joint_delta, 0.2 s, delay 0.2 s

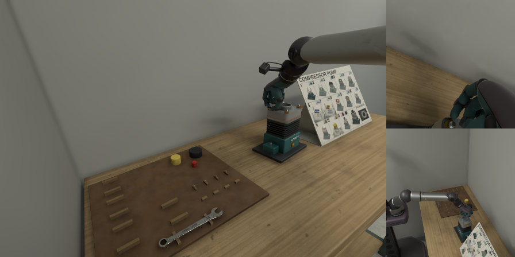R joints 60 49 55 60 -42 50 6, 642 -349 172, 0 0 -100, 94 -34 0, 7, tips 18 31 106, 18 63 108, 6 43 74, -10 40 66, -22 39 59. Torso joints 594. Base. Camera 178 225 417, 82 -41 -40, -48 -87 -9

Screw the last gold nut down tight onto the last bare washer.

R519533550471524527378500t500500500i500500500m500500500r500500500l500500500
